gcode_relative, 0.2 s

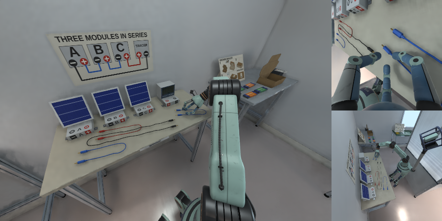R 389 -419 913, 46 54 -71, -46 -54 -71, 30, tips 0 -23 146, 20 12 147, -20 12 147. Base. Camera 38 149 1443, 54 -55 -63, -71 -70 0

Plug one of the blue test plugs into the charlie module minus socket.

G91 G1 X7.1 Y8.5 Z-8.8 A0.0 B0.0 C0.0 S30.4
